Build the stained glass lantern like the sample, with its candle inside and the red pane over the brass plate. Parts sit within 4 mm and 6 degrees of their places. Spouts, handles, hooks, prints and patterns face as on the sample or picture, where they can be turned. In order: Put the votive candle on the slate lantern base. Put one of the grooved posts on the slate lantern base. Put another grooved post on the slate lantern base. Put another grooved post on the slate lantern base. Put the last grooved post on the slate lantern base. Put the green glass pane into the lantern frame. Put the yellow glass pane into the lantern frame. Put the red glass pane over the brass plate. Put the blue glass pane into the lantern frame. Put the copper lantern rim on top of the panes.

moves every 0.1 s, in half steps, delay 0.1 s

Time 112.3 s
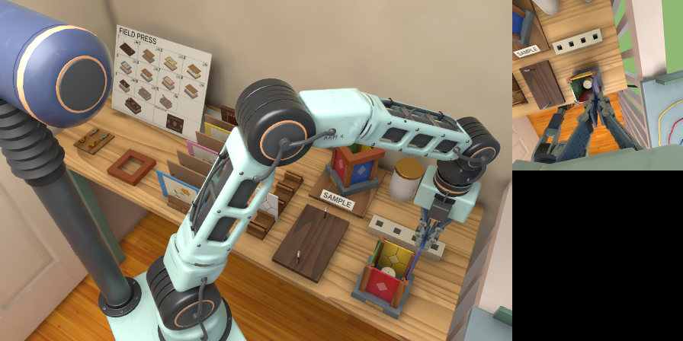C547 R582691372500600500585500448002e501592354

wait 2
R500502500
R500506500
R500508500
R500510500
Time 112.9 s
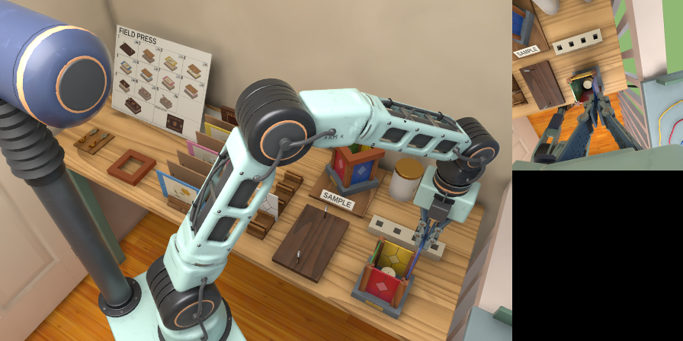C547 R582692372500600500585500448002e502592355

R500510500e499502509
R500510500
R501510502
R500506500
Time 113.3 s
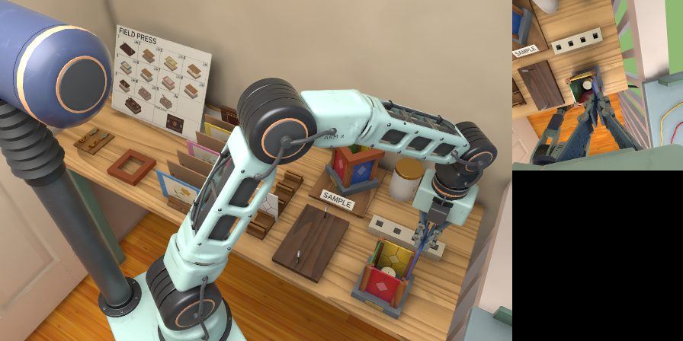C547 R582694372500600500585500448002e502592356

R500502500
hold
hold
R500516500
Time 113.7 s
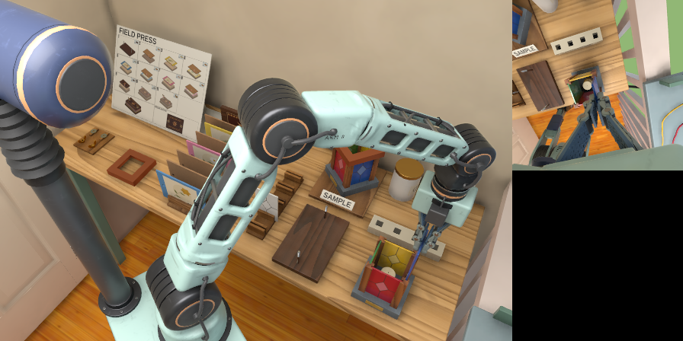C547 R582695373500600500585500448002e502593356

R500534500
R500546500
R498550501
R498554501
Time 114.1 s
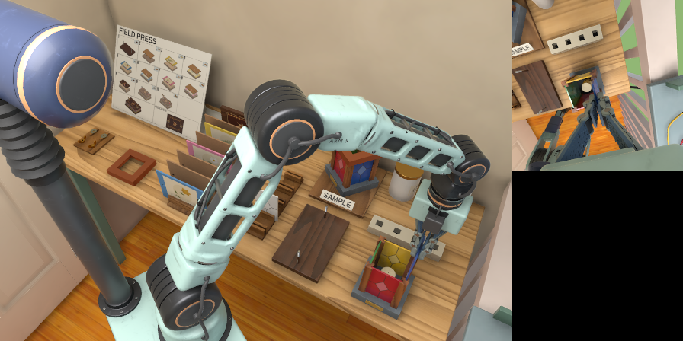C547 R582701373500600500585500448002e504594357

R500556500
R500556500
R500552500
R498546501
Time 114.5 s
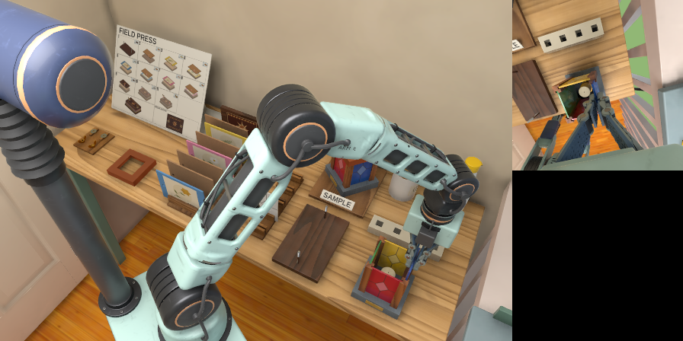C547 R582713373500600500585500447002e509597359

R498538501
R498526501
R498518501
hold
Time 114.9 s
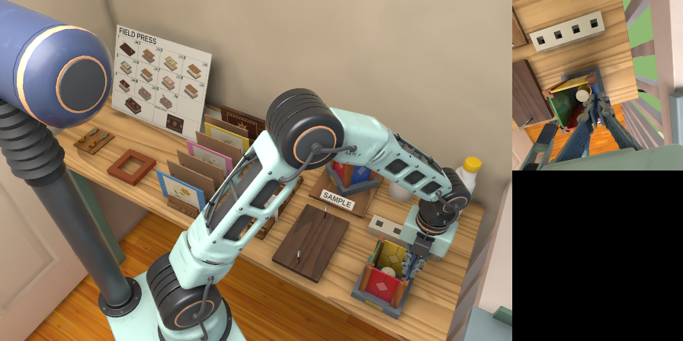C547 R582722372500600500585499447002e512600360

hold
R501506502
hold
hold
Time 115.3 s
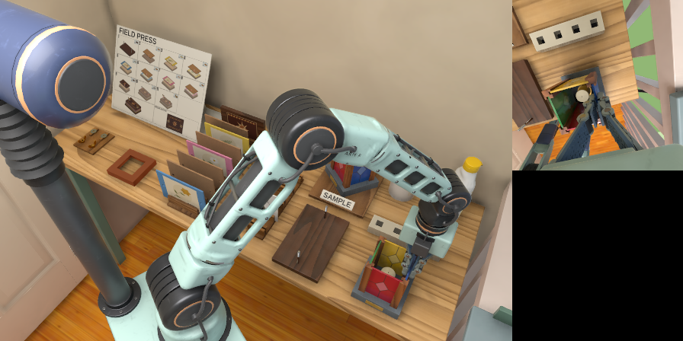C547 R582722372500600500585500447002e512600360

R499502503500500500500
R499500503500500500514
hold
hold
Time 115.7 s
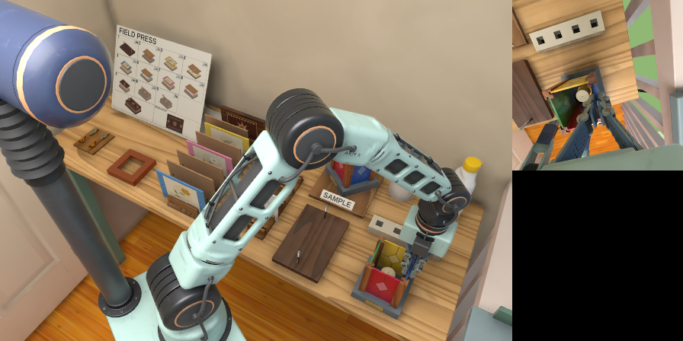C547 R582722373500600500585499447008e512600360

hold
hold
hold
R500478500
R500456500
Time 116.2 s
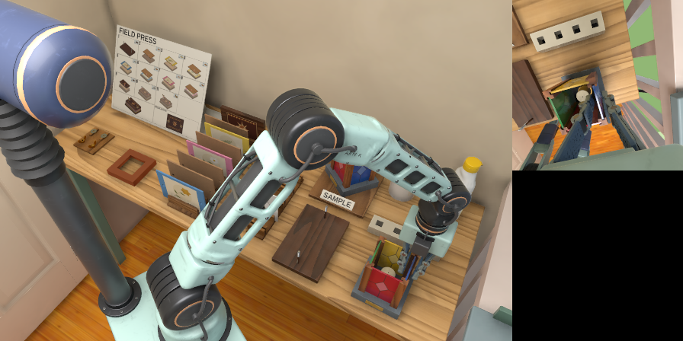C547 R582722373500600500585500447020e512600360

R495448504
R488452513500500500528
R469456537
R448464560
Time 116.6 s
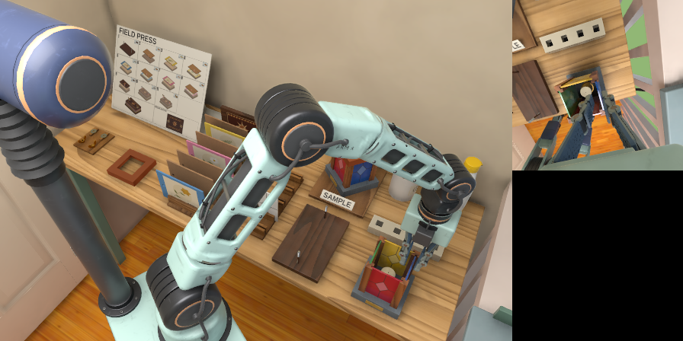C547 R581712374501600500585499448021e507596359

R430476580
R419486591
R411492593
R412494589
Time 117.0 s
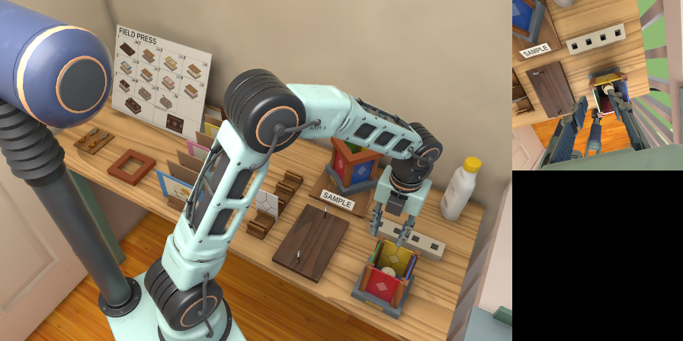C547 R569706387501600500585499447048e496591361

R411496587501498502500
R407498587
R404500586
R405500581
